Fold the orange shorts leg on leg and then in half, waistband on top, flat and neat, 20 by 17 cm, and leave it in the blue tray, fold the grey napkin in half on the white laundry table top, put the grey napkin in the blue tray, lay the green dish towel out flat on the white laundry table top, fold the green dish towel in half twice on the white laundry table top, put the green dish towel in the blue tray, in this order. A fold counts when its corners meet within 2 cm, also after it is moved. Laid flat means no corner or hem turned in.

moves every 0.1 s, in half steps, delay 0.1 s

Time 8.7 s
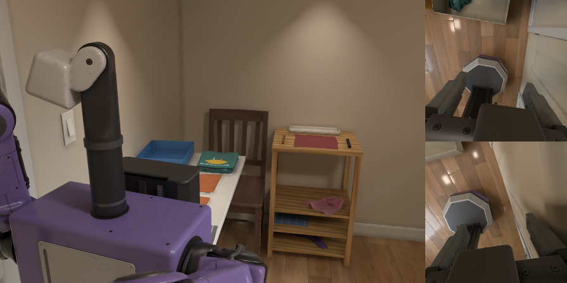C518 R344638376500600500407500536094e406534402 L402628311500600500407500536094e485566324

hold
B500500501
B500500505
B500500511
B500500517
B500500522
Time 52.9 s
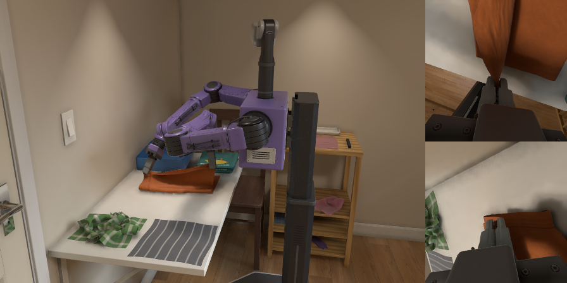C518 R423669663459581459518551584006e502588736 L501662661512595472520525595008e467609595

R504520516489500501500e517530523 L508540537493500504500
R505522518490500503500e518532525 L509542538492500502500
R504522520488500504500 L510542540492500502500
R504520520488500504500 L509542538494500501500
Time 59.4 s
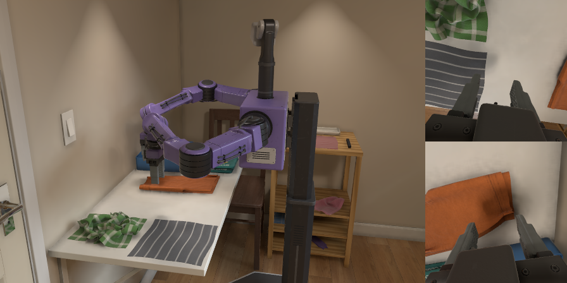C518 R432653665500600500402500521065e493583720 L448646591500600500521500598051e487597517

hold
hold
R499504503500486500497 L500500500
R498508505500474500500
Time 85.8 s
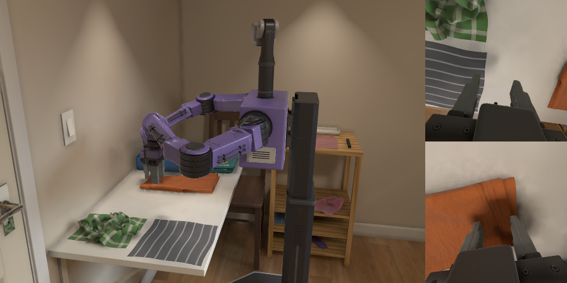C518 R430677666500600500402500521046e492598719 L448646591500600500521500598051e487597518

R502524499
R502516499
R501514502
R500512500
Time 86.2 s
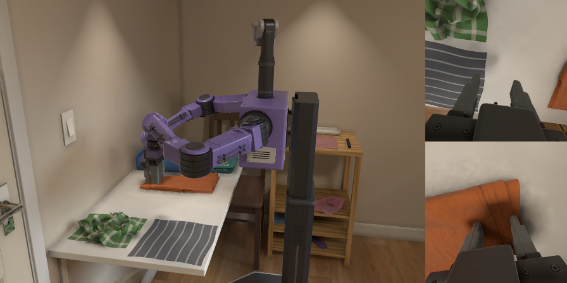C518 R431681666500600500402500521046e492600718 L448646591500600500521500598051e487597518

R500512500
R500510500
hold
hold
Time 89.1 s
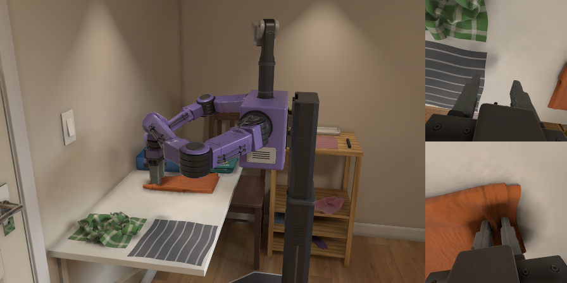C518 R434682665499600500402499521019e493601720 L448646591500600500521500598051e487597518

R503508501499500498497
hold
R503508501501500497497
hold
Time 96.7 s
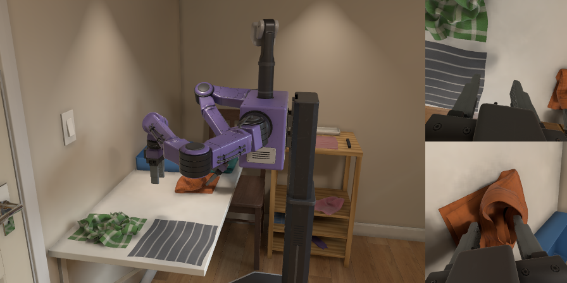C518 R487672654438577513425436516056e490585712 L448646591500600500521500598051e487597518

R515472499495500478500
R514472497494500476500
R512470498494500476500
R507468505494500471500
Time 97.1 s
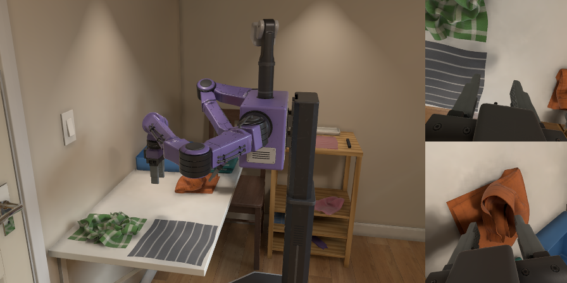C518 R489667654448585511417447517059e493581718 L448646592500600500521500598051e487597518

R501462515494500467500e537490571
R497458520492500463500e545494580
R494456523491500462500
R494458523491500462500
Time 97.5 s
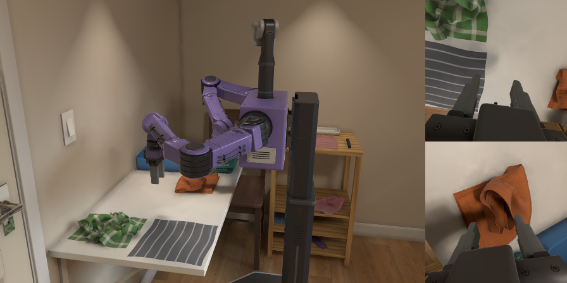C518 R490661656464593508409463519059e498579729 L448646591500600500521500598051e487597518

R495458521492500463500
R498470513493500474500
R498484505
R498496501500500496500
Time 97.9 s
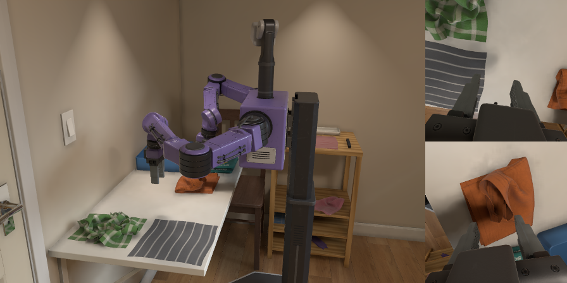C518 R489654659485599503403484520059e505578738 L448646591500600500521500598051e487597518

R498500501
hold
R498502501500500500509
R488518495499500494500
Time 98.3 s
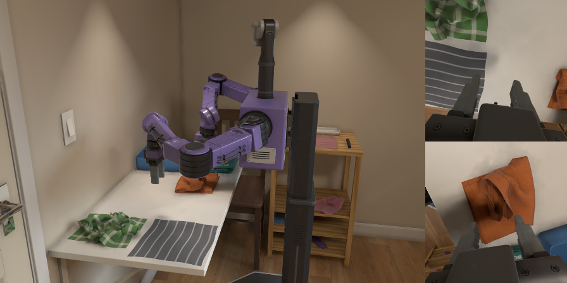C518 R489653659487599503403486520059e506578739 L448646591500600500521500598051e487597518

R477536490497500486508e484536490
R467552485496500480500e477546483
R467556484495500478500e478552484
R477556490496500484500
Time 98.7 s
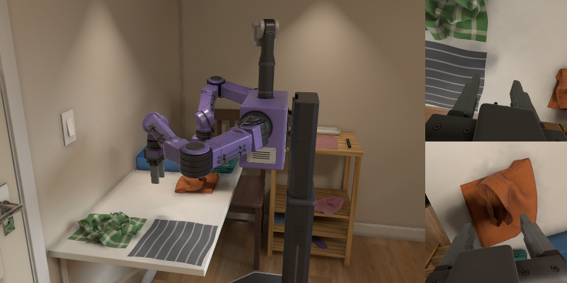C518 R486658658493600502402493520076e504582737 L448646591500600500521500598051e487597518

R490554494
R497554499
R500554500
R500556500e495538496
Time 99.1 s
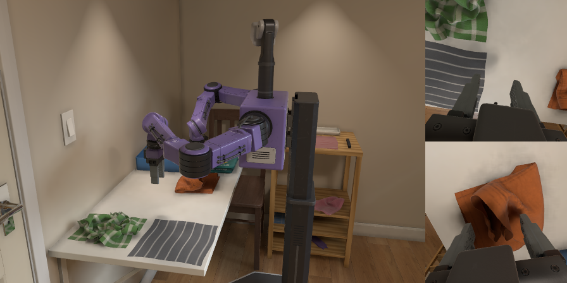C518 R483668657500600500402500520076e501589735 L448646591500600500521500598051e487597518

R500552500500500500497e498538496 Le500504500
R502538499499500503500
R502518499500500504500
R504506500501500506500
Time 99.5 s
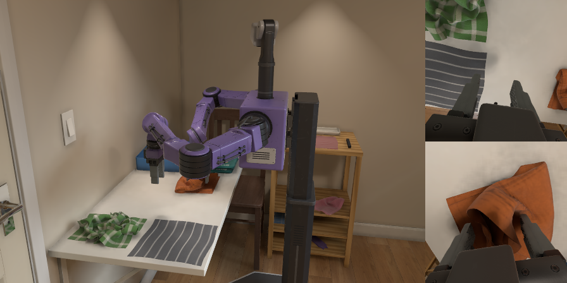C518 R483676657500600500402500521076e500595734 L448646591500600500521500598051e487598518

R506500499
R504498500500500504500
R504498500500500504497
R504500500
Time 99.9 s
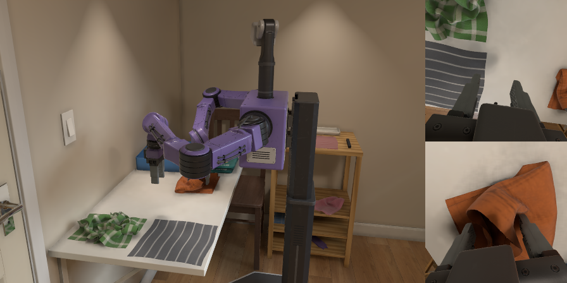C518 R484677656497600500402497521073e500595734 L448646591500600500521500598051e487598518

R504500500502500504497
R504500498502500504500
R504500498503500505497
hold
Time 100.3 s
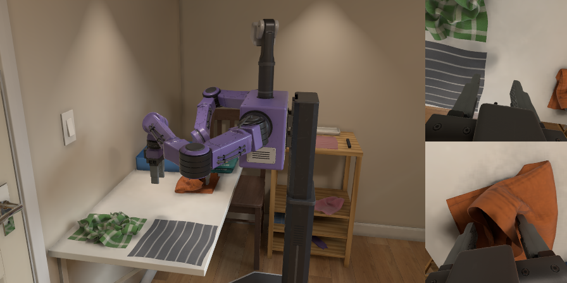C518 R484677656495600501402495521067e500594734 L448646591500600500521500598051e487598518

R503500501499500503497
hold
R500500500500500500497
hold
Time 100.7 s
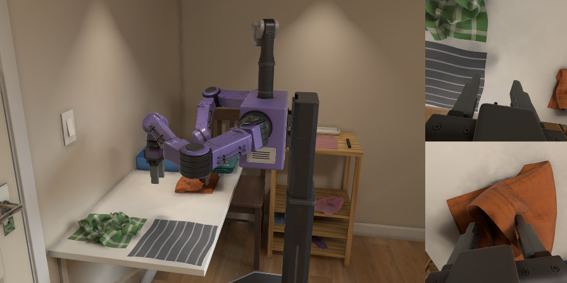C518 R485677656493600501402493521061e500594734 L448646591500600500521500598051e487598518

R500500500500500500497
hold
R500498500500500500497
R500498500
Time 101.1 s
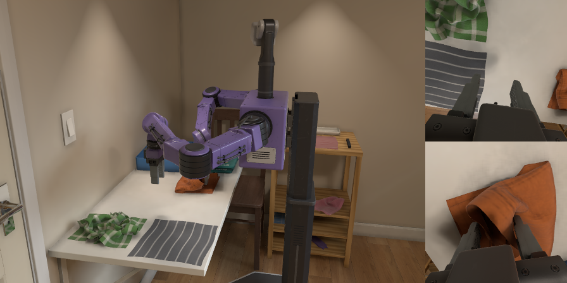C518 R485677656493600501402493521055e500594734 L448646591500600500521500598051e487598518

R500500500500500500497
hold
R500500500500500500497
hold
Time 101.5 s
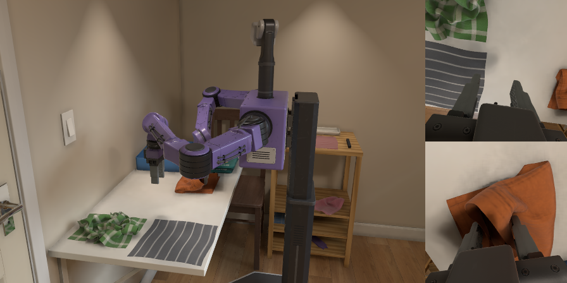C518 R485677656493600501402493521049e500594734 L448646591500600500521500598051e487598518

R500498500500500500497
hold
R502500499500500500497
hold
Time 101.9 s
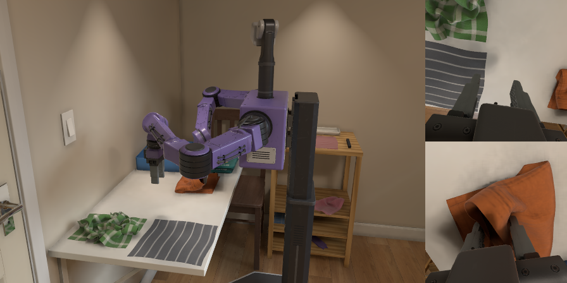C518 R484677656493600501402493521043e500594734 L448646591500600500521500598051e487598518

R500500500500500500497
R500500500
R500500500500500500497
hold
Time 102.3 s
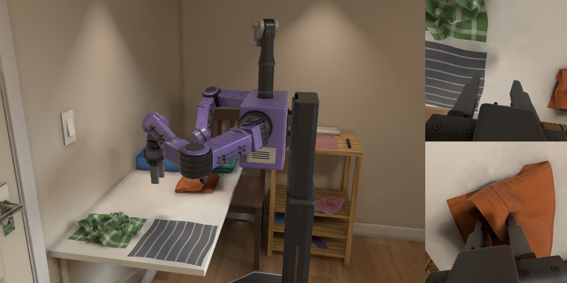C518 R485677656493600501402493521037e500594734 L448646591500600500521500598051e487598518

R500500500500500500497
hold
R500500500500500500497
hold
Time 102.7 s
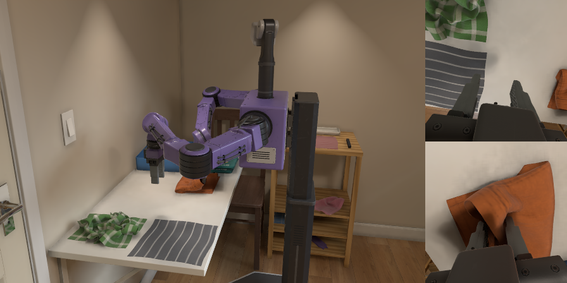C518 R484677656493600501402493521031e500594734 L448646591500600500521500598051e487598518

R500500500500500500497
hold
R502500499500500500497
hold
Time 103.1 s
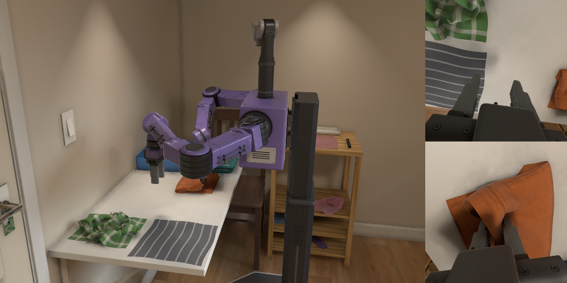C518 R484677656493600501402493521026e500594734 L448646591500600500521500598051e487598518

R502500499500500500497
R500500500
R500500500500500500497
hold
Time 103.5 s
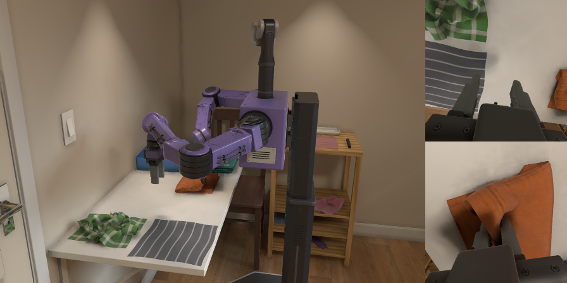C518 R485677656493600501402493521020e500594734 L448646591500600500521500598051e487598518

R500500500500500500497
hold
R500500500500500500497
hold
R501500502500500500497
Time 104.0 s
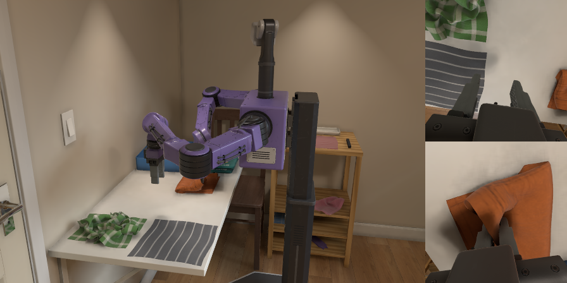C518 R484677656493600502402493521014e500594734 L448646591500600500521500598051e487598518

hold
hold
R500500500
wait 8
R505496497502500508500
R510494497502500517500
R512490498504500525500e495494491
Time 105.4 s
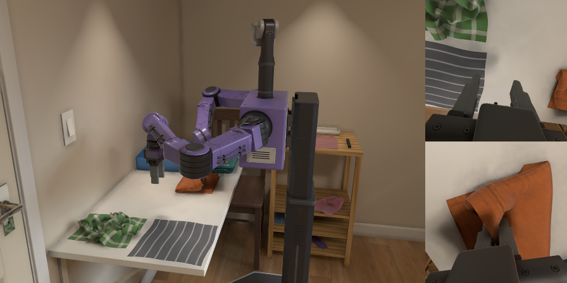C518 R485677656491600502403491521014e500594734 L448646592500600500521500598051e487598518

R514490497505500527497
R514488497505500527500
R514490497505500527500
R514494497506500524500
